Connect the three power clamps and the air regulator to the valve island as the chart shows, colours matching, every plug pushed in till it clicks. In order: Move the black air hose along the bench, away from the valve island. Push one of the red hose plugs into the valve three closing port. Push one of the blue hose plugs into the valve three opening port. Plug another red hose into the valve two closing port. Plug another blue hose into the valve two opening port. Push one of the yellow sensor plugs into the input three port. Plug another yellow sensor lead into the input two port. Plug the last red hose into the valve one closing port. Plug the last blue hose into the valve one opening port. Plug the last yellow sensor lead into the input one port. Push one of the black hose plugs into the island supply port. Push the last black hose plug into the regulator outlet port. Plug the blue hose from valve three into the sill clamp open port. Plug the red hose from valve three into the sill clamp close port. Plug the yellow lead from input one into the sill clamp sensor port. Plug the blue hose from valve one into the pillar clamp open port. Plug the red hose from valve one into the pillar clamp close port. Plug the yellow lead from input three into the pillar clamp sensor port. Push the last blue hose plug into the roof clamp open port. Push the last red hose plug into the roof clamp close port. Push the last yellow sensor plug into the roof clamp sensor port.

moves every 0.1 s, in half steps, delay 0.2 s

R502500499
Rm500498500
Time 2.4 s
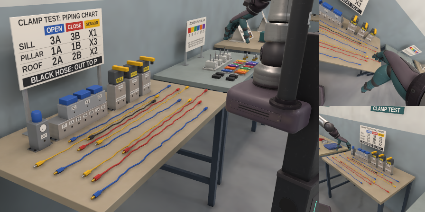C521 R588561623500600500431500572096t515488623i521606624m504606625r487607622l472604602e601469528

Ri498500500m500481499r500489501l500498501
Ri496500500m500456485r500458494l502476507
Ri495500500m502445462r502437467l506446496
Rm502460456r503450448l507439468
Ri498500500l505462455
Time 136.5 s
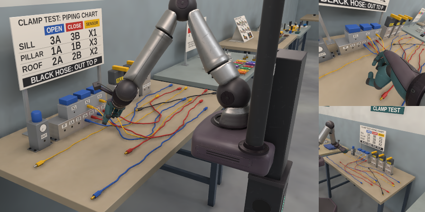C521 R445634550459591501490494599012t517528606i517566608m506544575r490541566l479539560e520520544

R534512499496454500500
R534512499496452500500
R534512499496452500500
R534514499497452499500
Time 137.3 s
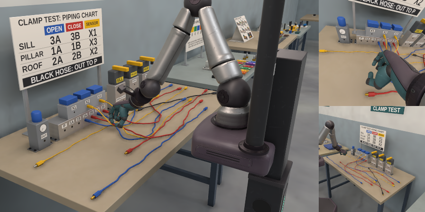C521 R456639549466591477440498580012t517528606i517566608m506544575r490541566l479539560e534518553

R547538499496456500500
R554556497498466501500
R555568496498478501500
R552570494498488501500
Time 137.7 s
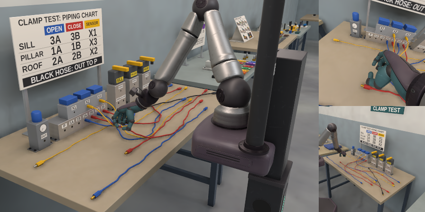C521 R461642548473591468423500564012t517528606i517566608m506544575r490541566l479539560e543523566

R544562496
R530544497
R521530497
R512516498
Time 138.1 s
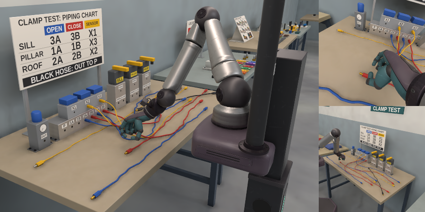C521 R470653547476591465417500556012t517528606i517566608m506544575r490541566l479539560e547534579

hold
hold
hold
hold
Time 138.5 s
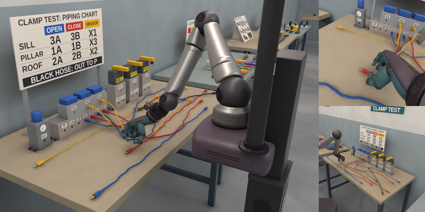C521 R472657547476591465417500556012t517528606i517566608m506544575r490541566l479539560e547539582

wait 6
R498504497
R497512495500502500500
R497526490
R495538487
R495542487500502500500
R495540487
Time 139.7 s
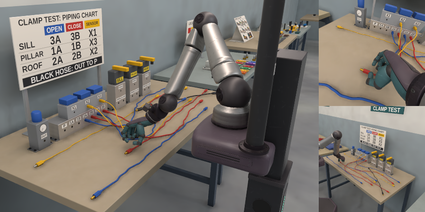C521 R472659546476591465417500556012t517528606i517566608m506544575r490541566l479539560e545540583

R497532490
R499524494
hold
hold
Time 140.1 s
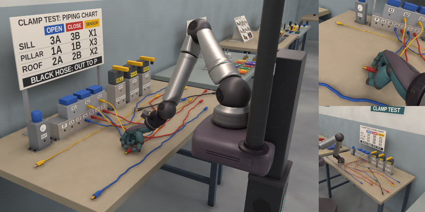C521 R470666544476591465418501557012t517528606i517566608m506544575r490541566l479539560e540548586

Ri500501500
hold
Rt500499501
Ri500501501
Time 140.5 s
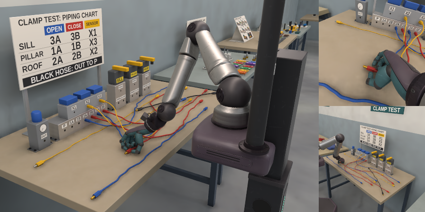C521 R470667544476591465418500557012t517528606i517566607m506544575r490541566l479539560e539549587

Rt500504501i500496501
hold
Ri500495500
Rt499503500i500495500
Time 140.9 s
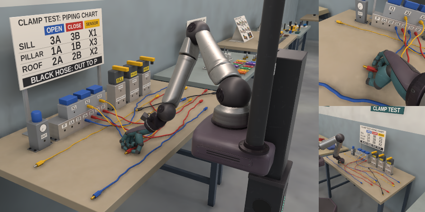C521 R470667544476591465418500557012t518528606i518566607m506544575r490541566l479539560e539549587

Ri500495500
Rt499497500i500496500
Rt500502499i501497499m500500499l500501499
Rt501510495i502491495m500500497r500500497l500500498
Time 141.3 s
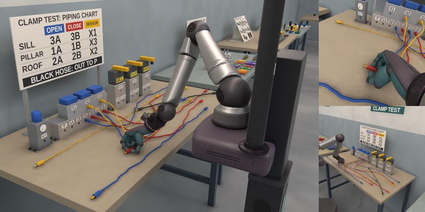C521 R470667544476591465418500557005t518532606i518560608m506544574r490541566l479539560e539549587

Rt502518491i503486491l501500497
Rt502518491i503485490m500500497l501500497
Rt501518491i503483490m500500497r500500497
Ri503483491m500500497l501500497
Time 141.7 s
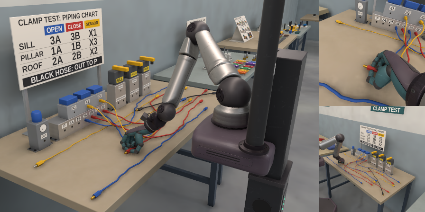C521 R470667544476591465418500557003t519533605i519558606m506544572r490541564l479539558e539549587

Rm500500497r499500497
Rt502518490m500500497r499500497l500500498
Rm500500497l500500498
Rm500500497r500501497l500501498
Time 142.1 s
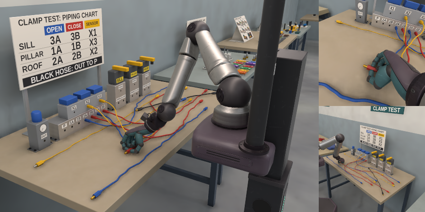C521 R470667544476591465418500557002t518534605i519557606m506544568r490540561l480539555e539549587

hold
R500492500t502517491i503485491m500501498l500501499
R500482500
R498460501499502503500t502516491i503485492m500501498r500501499l500501499
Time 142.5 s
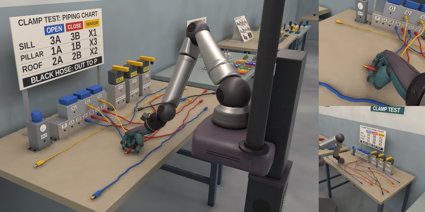C521 R470667544476591465418501557002t518534606i519557607m506544565r490541558l479540552e539549587

R495442503497506504500t501512493i502489494
R480436514496518505500t500508496i501493497r500501498l500501499
R462440526494528506500t501506497i501494498r500501499l500501499e503452469
R447454537494538506500e482468469
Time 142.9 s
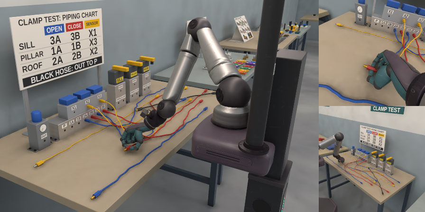C521 R470664544475590465418500558002t518534606i519557607m506545563r490542557l478541551e541544584

R438468542497544506500t501507496
R437476542497546506500
R435480543496548505500t501508495i502493496
R435480543496548505500
